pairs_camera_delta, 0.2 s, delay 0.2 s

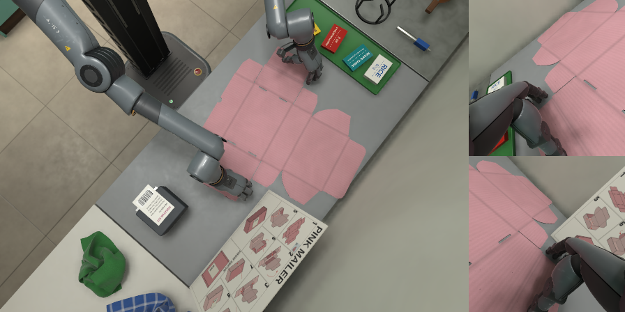R -4 84 988, -9 10 99, 89 46 4, 96, tips 17 -13 122, 29 106 123, 6 107 124, -18 107 121. L 228 -309 1033, -20 0 98, -82 -55 -17, 96, tips 17 13 122, 29 -106 123, 6 -108 125, -18 -107 121. Base. Camera 1011, 1 -13 -99

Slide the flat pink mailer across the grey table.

R: position x=-11 y=-30 z=+8 rotation rx=+0.4 ry=-0.3 rz=+0.6 thumb thumb_x=+0 thumb_y=+0 thumb_z=+0 index index_x=+0 index_y=+0 index_z=+0 middle middle_x=+0 middle_y=+0 middle_z=+0 ring ring_x=+0 ring_y=+0 ring_z=+0 | L: position x=-16 y=-13 z=+4 rotation rx=+0.5 ry=-0.9 rz=+0.6 middle middle_x=+0 middle_y=+1 middle_z=+0 | base forward=+0 left=+0 turn_left=+0.0
